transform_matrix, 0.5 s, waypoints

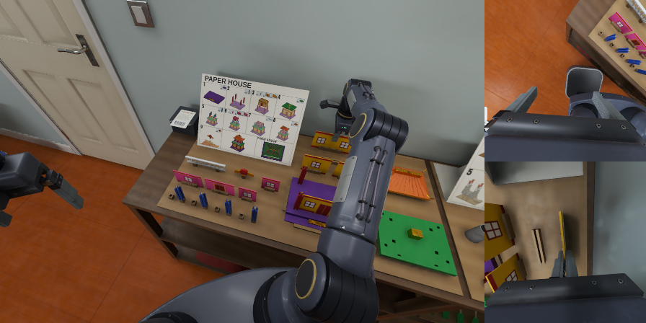R 553 -575 85, 0 0 -100, 83 -55 0, 2. L 324 277 362, 0 0 -100, 0 -100 0, 110. Base. Camera 45 -23 726, 60 -18 -78, -29 -96 0
right matrix: 0.552 0.834 0.000 0.553 0.834 -0.552 0.001 -0.575 0.001 -0.001 -1.000 0.085; gripper: 0.002
left matrix: 1.000 0.000 -0.002 0.324 0.000 -1.000 0.001 0.277 -0.002 -0.001 -1.000 0.362; gripper: 0.110
base: 0.000 0.000 0.000

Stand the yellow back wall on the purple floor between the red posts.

right matrix: 0.552 0.834 0.000 0.541 0.834 -0.552 0.001 -0.567 0.000 -0.001 -1.000 0.155; gripper: 0.000
left matrix: 1.000 0.000 -0.001 0.324 0.000 -1.000 0.000 0.277 -0.001 0.000 -1.000 0.362
